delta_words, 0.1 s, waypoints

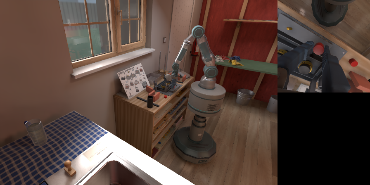R 396 755 1519, 0 100 0, -37 0 -93, 30. Base. Camera 822, 0 48 88, 100 -1 0

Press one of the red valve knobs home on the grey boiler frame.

R right 1 down 5 away 1 ccw 1 close 30 B499500500
